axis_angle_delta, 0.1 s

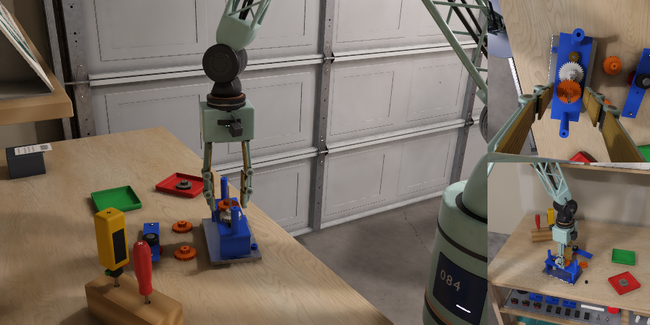R 494 -408 968, 0 0 -100, 96 -29 0, 66. Camera 932 543 1482, -42 -83 -37, -89 45 0

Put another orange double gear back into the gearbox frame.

position: 0.0 0.0 1.0; rotation: -0.79 -0.61 -0.12 0.1
